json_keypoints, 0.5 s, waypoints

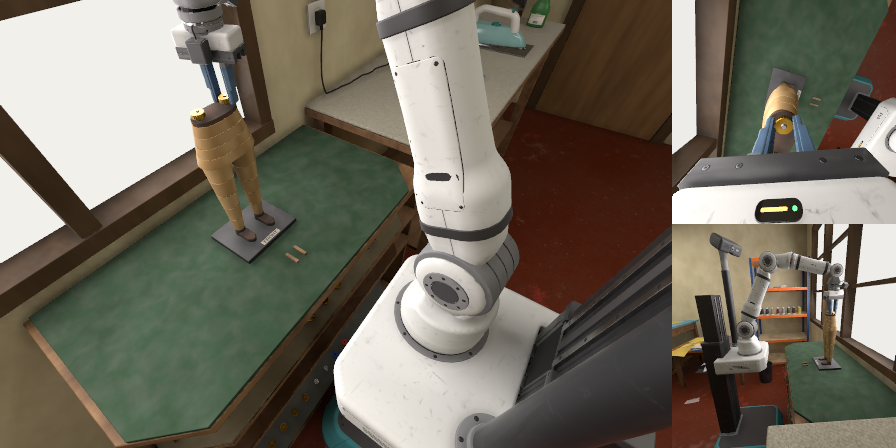R 589 -48 1136, 0 0 -100, -93 -36 0, 25. Base. Camera 48 319 1443, 40 -53 -75, -81 -58 -2
{"arm": {"points": [589.1, -47.5, 1255.8, 609.8, -39.5, 1135.8, 567.9, -55.6, 1135.9]}, "base": [0.0, 0.0, 0.000]}

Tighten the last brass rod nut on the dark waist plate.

{"arm": {"points": [588.4, -46.5, 1257.5, 600.4, -60.8, 1137.5, 575.9, -31.9, 1137.6]}}
